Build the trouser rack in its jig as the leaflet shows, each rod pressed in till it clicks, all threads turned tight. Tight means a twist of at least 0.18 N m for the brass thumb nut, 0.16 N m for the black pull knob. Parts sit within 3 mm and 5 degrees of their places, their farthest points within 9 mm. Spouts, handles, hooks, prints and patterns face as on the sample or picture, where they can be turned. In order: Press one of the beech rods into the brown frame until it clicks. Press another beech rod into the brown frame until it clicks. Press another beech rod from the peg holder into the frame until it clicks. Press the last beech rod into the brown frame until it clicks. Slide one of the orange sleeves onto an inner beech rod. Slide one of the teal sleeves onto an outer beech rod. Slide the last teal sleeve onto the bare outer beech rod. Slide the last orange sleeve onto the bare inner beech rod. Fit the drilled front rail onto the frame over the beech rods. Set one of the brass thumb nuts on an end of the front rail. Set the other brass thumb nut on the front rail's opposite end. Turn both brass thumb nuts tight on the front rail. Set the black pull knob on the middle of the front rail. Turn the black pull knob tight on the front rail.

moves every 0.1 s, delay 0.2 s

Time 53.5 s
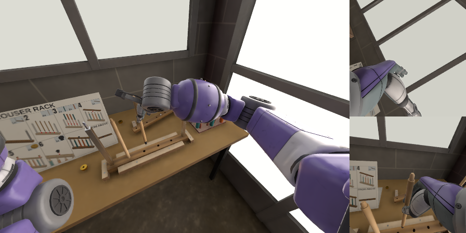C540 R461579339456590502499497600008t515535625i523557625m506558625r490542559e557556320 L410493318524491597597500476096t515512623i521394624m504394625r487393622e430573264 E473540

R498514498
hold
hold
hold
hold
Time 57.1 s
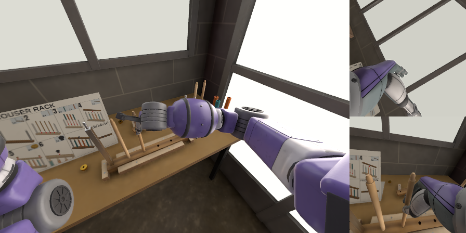C540 R459593337457590501497498600006t514536624i523556625m506558625r490543556e555564317 L410493318524491597597500476096t515512623i521394624m504394625r487393622e430573264 E473540

R500507500
R500509500t503522491i498489496m499488494
R500511500t503525489i498488495m499487494
R500512500t503528487i498487494m499486493
R501512500t503530486i498487494m500485493e501501500
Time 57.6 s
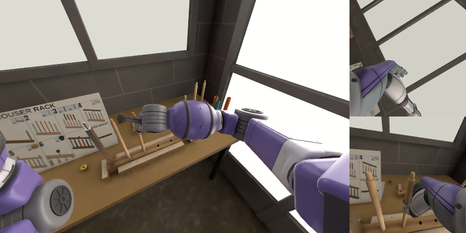C540 R459594337456590502497497600005t515536624i523555625m506557625r490543556e555565317 L410493318524491597597500476096t515512623i521394624m504394625r487393622e430573264 E473540

R501512500t504530486
R500511500i497488495m499485493
R499506500
R499501500
R500501500
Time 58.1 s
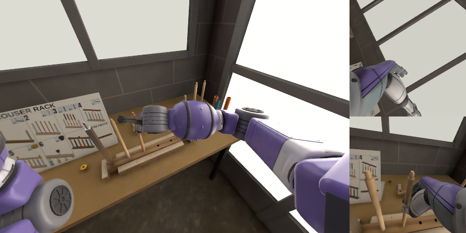C540 R459594337456590502497497600005t516537624i525555624m507558625r490543556e556564318 L410493318524491597597500476096t515512623i521394624m504394625r487393622e430573264 E473540

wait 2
Rt502523491i497491497m499488495
Rt501508498i499497499m500496499
Rt500499500i500500499m500501500
R500502501t500499500i500501500
Rt500499500i500502500m500502500
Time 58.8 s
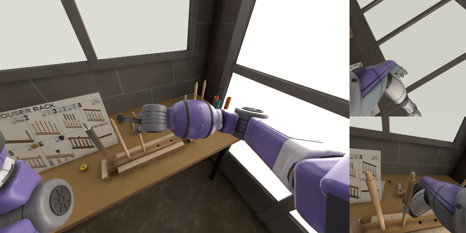C540 R459594336456590501497497600006t516536624i524556625m506558625r490543556e555564317 L410492318524491597597500476096t515512623i521394624m504394625r487393622e430573264 E473540

Rt500499499i500502500m500503500
Rt500496499i500506500m500506500r500499502
Rt500489499i500512500m500511500r500499505
Rt499488500i500512501r500497506
Rt499493501i499508501r500498506
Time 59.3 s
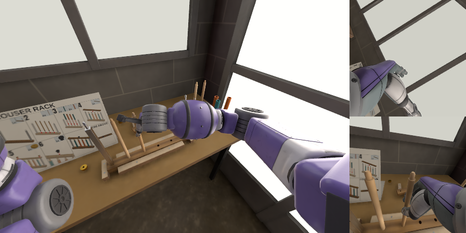C540 R459594337456590501497498600016t516531624i525561625m506564625r490543557e556564317 L410493318524491597597500476096t515512623i521394624m504394625r487393622e430573264 E473540

Rr500499505
hold
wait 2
R501499500
R506496500r500500501
R513490500
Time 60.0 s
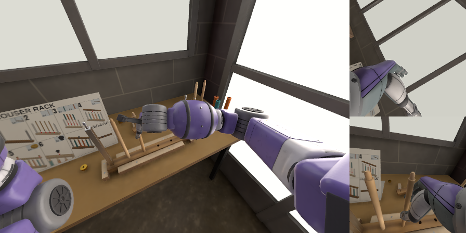C540 R459594337456590501497498600034t515522625i524571626m506571625r490540565e556564317 L410493318524491597597500476096t515512623i521394624m504394625r487393622e430573264 E473540

R519481501
R521470503
R521461508499502500500e516477504
R520455514499503500500e514473505
R521454519500504501500e514474504
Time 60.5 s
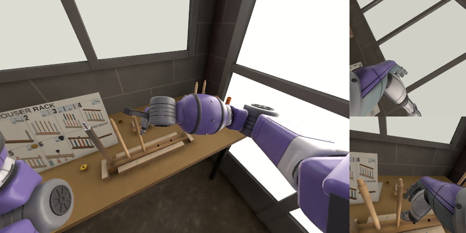C540 R467585337456590501497497600034t515522625i524571626m506571625r490540566e563558318 L410493318524491597597500476096t515512623i521394624m504394625r487393622e430573264 E473540

R523457523500504501500
R528462527500504500500
R532467531500505500500
R536477532500505501500
R539483533500505501500
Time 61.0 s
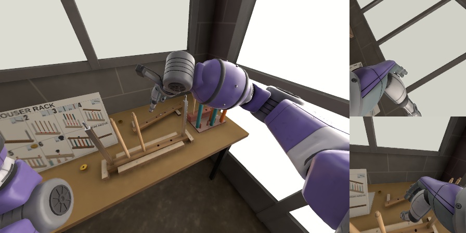C540 R480563349456590504505498600034t515522625i524571626m506571625r490540566e572546318 L410492318524491597597500476096t515512623i521394624m504394625r487393622e430573264 E473540

R542490534500504501500e530490486
R543495534500504501500e529490485
R544498534500504501500
R544500533500505500500
R544500533500505500500
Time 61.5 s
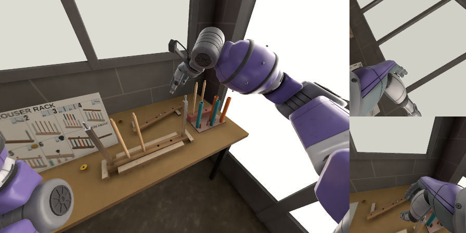C540 R500556367454589507512499599034t515522625i524571626m506571625r490540566e586542312 L410493318524491597597500476096t515512623i521394624m504394625r487393622e430573264 E473540

R543501533500504501500
R543501533501504501500
R543500533501504501500
R543500533500504500500
R544500534500505500500
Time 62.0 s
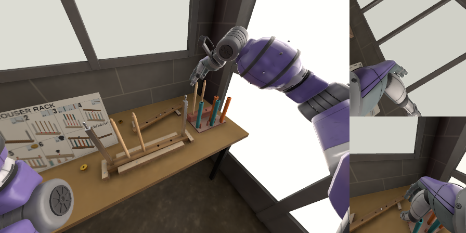C540 R523556384454588511520499598034t515522625i524571626m506571625r490540566e594540306 L410493318524491597597500476096t515512623i521394624m504394625r487393622e430573264 E473540

R544501534500505501500e500497500
R542504533501505501500e498497502
R539512533501505501500e494500506
R534522531500506501500
R518535522500507501500
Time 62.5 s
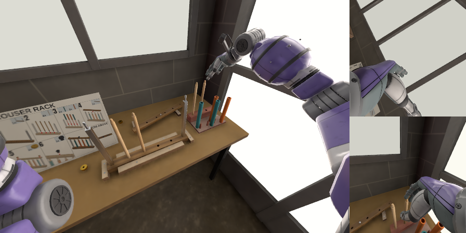C540 R543557400453587513527499596034t515522625i524571626m506571625r490540566e594540307 L410493318524491597597500476096t515512623i521394624m504394625r487393622e430573264 E473540

R503545513500507500500
R491544504500506500500
R487537498501505501500
R487526496
R490518496500502500500
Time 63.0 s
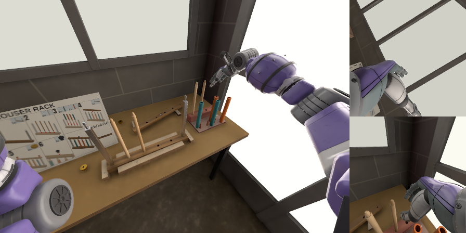C540 R551574410454587518537500593034t515522625i524571626m506571625r490540566e590545308 L410493318524491597597500476096t515512623i521394624m504394625r487393622e430573264 E473540

R494509498
hold
hold
hold
hold
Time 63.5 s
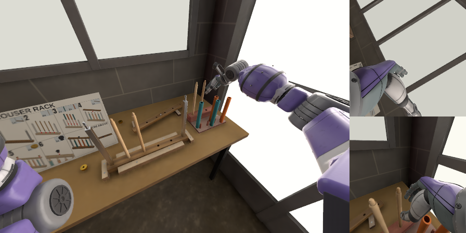C540 R547583409454587520540500592034t515522625i524571626m506571625r490540566e590548308 L410493318524491597597500476096t515512623i521394624m504394625r487393622e430573264 E473540

R497510501
R494520502t500504500i500496500m500497500
R492525503t500506500i500494500m500495500
R492521504i500494500m500495500
R491516504t500502500i500498500m500499500
R492510503t501506499i500496499m500497499r500500498
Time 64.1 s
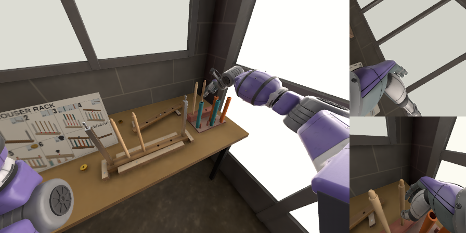C540 R544590410454587520540500592026t515526625i524566626m506568625r490540566e589550308 L410493318524491597597500476096t515512623i521394624m504394625r487393622e430573264 E473540

R494504502t500502500i500499500m500498500r501500500
Rt500503499i500498499
Rt500499500i500501500r500500501
R500500500t500501500i500497500m500498500
Rt500503500i500497500m500495500
Ri500496500m500495500
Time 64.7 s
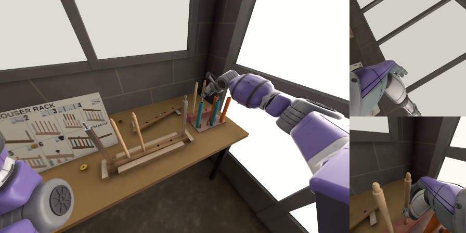C540 R542594411454587520540500592018t515530624i524563625m506564625r490540566e586553310 L410493318524491597597500476096t515512623i521394624m504394625r487393622e430573264 E473540

Rt500504500i500496500m500495500
Ri500496500m500495500
Rt500498500i500495500m500499500
Ri500495500
Rt500503499i500500499m500498499
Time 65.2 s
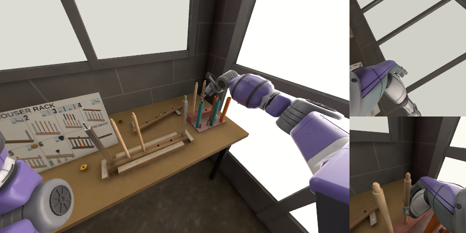C540 R542594411454587520540500592010t515533624i524557625m506558626r490540566e586553310 L410493318524491597597500476096t515512623i521394624m504394625r487393622e430573264 E473540

Rt500509498i499500499m500496498r500500498
Rt500507499m500497499r500500497
Rr500500497
Rm500497499r500500497
Rr500500497
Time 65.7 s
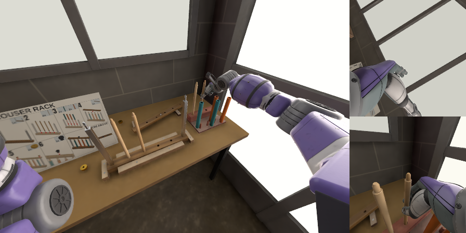C540 R542594411454587520540500592009t516534624i523557625m506558625r490540564e586553310 L410493318524491597597500476096t515512623i521394624m504394625r487393622e430573264 E473540

Rm500496499
Ri500498500r500501498
R500499500t500506498i500498499
R501492500r500501499e502493501
R501483500m499496498
R503471499r500500499
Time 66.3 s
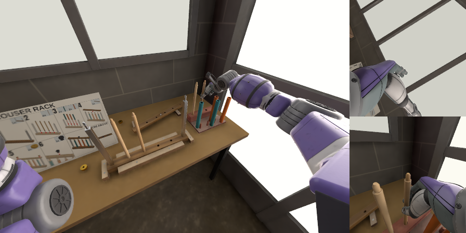C540 R542594411454587520540500592009t515534624i524557625m507558626r490541560e586553310 L410493318524491597597500476096t515512623i521394624m504394625r487393622e430573264 E473540

R501463501500499500500
R494457509500498500500
R485457517500497499500
R471462517500495499500r500501499
R461467510500494499500m500496498
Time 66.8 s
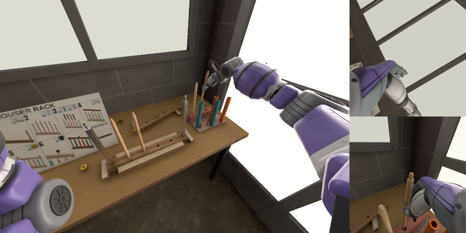C540 R542578412454587520539500592008t516534624i524557625m506557625r490542559e585547312 L410493318524491597597500476096t515512623i521394624m504394625r487393622e430573264 E473540

R455476494500494499500
R455485480500495498500t500506498i499497499e493497503
R457492470500495498500e502499499
R457496464500495499500
R459500461500495499500
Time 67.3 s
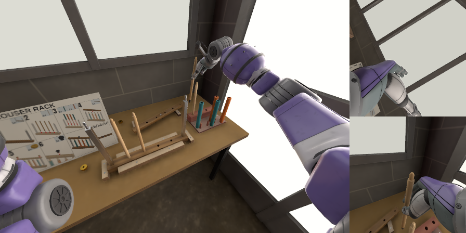C540 R520563411454588515529499596008t516534624i523557625m506557625r490543558e573543318 L410493318524491597597500476096t515512623i521394624m504394625r487393622e430573264 E473540

R461503459500495499500
R464505458499495499500
R465506456499495500500
R467508456499495500500e500504499
R469511455500495499500e499504500
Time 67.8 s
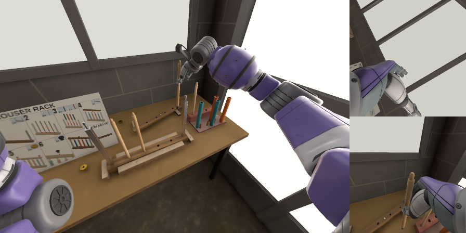C540 R500564390455589511521498598008t516534624i523557625m506557625r490543558e574546317 L410493318524491597597500476096t515512623i521394624m504394625r487393622e430573264 E473540

R472513454500495499500e498506500
R474516453499495499500e496509500
R476517452499495499500e495509500
R479519454499495499500
R481519456499496499500
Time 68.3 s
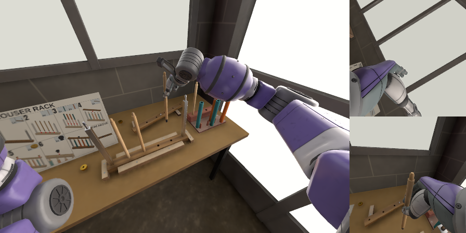C540 R486569368455589508514498599008t516534624i523557625m506557625r490543558e574548317 L410492318524491597597500476096t515512623i521394624m504394625r487393622e430573264 E473540

R483519462500496499500
R488520472500497499500t499506499i500498500
R492520482
R496519491499499500500
R499516497
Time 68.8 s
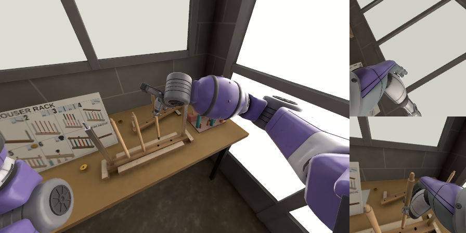C540 R477579347457590505507498600008t516534624i523557625m506557625r490543558e570555317 L410492318524491597597500476096t515512623i521394624m504394625r487393622e430573264 E473540

R500509500
hold
R500501500
hold
hold
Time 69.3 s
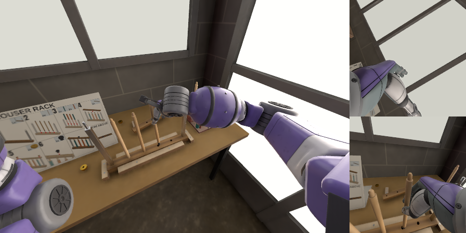C540 R476586345457590504506498600008t515534624i524557625m506557625r490543558e570558316 L410492318524491597597500476096t515512623i521394624m504394625r487393622e430573264 E473540

hold
R498501500
R496503500
R496504500
R496504501
R498504501
R499504500
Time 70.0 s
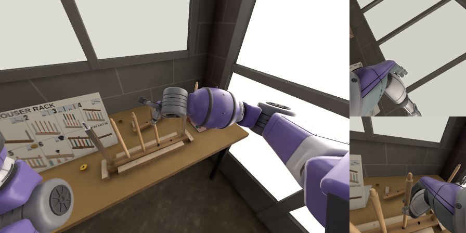C540 R475587345457590504506499600008t515534624i524557625m506557625r490543558e569559316 L410492318524491597597500476096t515512623i521394624m504394625r487393622e430573264 E473540

R500504500
R500504500e501498500
hold
hold
hold
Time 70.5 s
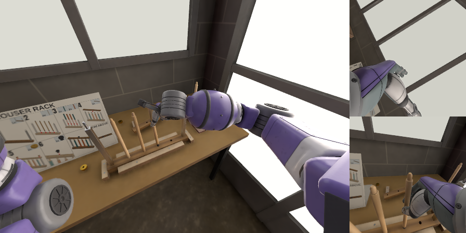C540 R474589345457590504506499600008t515534624i524556625m506557625r490543558e568559316 L410492318524491597597500476096t515512623i521394624m504394625r487393622e430573264 E473540

R501502500t500514495i499494498m500492496
R502503500t501524491i498490496m500487494
R502505500t502529487i497487494m499485492r500500499
R502504499m498484492
R502505499i498487494
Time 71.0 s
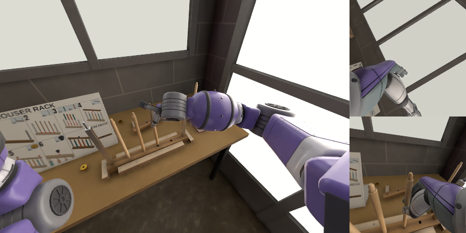C540 R475590345457590504506498600006t515535624i524556625m507557625r490543558e569559316 L410493318524491597597500476096t515512623i521394624m504394625r487393622e430573264 E473540

R502504500r500501499
R501504500i498490496m504483491
R501503499i498493498
R501503499
R501503500
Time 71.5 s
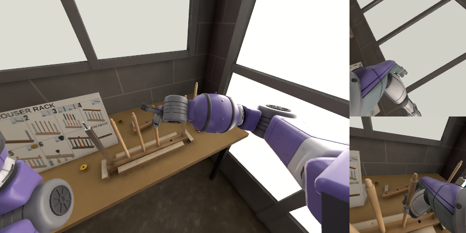C540 R476592345457590504506498600002t514537623i523551623m500557625r490543556e570560315 L410493318524491597597500476096t515512623i521394624m504394625r487393622e430573264 E473540

R501505500t503527488i498493496m504482490
R500507500
R500509499
R500510499t501526488i497491496m498483492
R500511500
